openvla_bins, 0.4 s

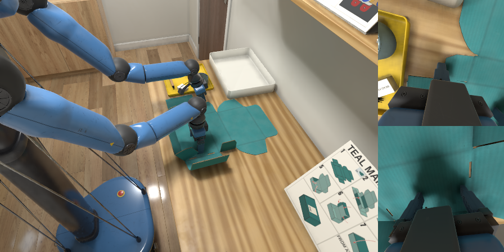R 34 73 1073, 2 66 75, 29 71 -64, 93. L 72 -136 1246, 28 57 78, 29 72 -63, 0. Base. Camera 867, -2 -66 -75

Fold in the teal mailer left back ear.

128 128 128 128 128 128 255 131 118 101 127 128 128 1 128 128 128
